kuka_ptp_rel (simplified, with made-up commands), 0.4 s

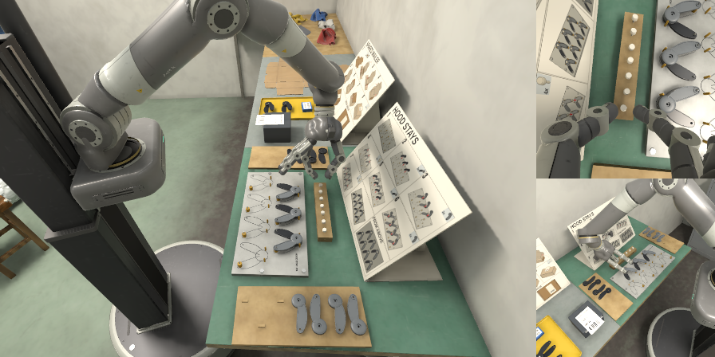R joints 16 51 28 91 -72 80 -152, 618 -74 882, -16 -41 -90, -96 27 5, 20, tips 0 -23 176, 30 124 157, 0 20 179, -30 125 157. Torso joints 771. Base. Camera 307 -674 1485, 16 71 -68, 96 -27 -6

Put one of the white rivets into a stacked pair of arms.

PTP_REL {A1 17.78, A2 -2.10, A3 10.24, A4 6.98, A5 12.88, A6 -17.59, A7 -2.66}
GRIP(20.2)
